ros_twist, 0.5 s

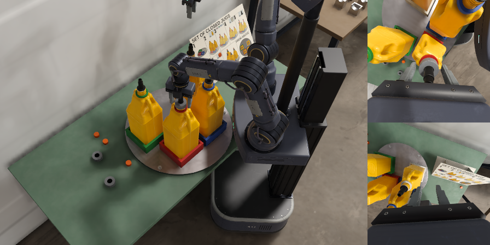R 387 -353 491, 0 0 -100, -36 -93 0, 37. L 414 68 365, 0 0 -100, -95 30 0, 66. Base. Camera 346 1067 1620, 3 -58 -81, -100 -5 0

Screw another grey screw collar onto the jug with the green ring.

right_twist: {linear: {x: 0.000, y: 0.000, z: 0.000}, angular: {x: 0.00, y: 0.00, z: 0.00}}
right_gripper: {position: 0.037}
left_twist: {linear: {x: 0.006, y: 0.015, z: 0.155}, angular: {x: 0.00, y: 0.00, z: 0.59}}
left_gripper: {position: 0.069}
cmd_vel: {linear: {x: 0.000, y: 0.000}, angular: {z: 0.000}}
